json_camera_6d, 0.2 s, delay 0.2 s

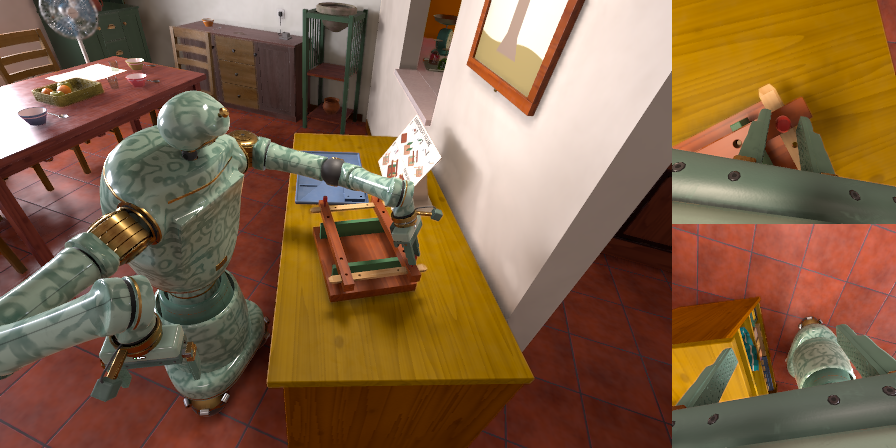R -314 273 612, -6 77 64, -99 5 -15, 110. L 226 94 983, 29 83 47, -46 56 -69, 30. Base. Camera 851, 6 -77 -64
{"right": {"position": [-0.314, 0.273, 0.612], "rotation": [0.146, 0.641, -0.754, -0.988, 0.048, -0.150], "gripper": 0.110}, "left": {"position": [0.226, 0.094, 0.983], "rotation": [0.840, 0.010, -0.542, -0.455, 0.557, -0.695], "gripper": 0.030}, "base": [0.000, 0.000, 0.000]}

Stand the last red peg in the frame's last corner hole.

{"right": {"position": [-0.315, 0.273, 0.612], "rotation": [0.146, 0.641, -0.754, -0.988, 0.048, -0.150], "gripper": 0.110}, "left": {"position": [0.226, 0.062, 0.966], "rotation": [0.840, 0.010, -0.542, -0.455, 0.557, -0.695], "gripper": 0.030}, "base": [0.000, 0.000, 0.000]}
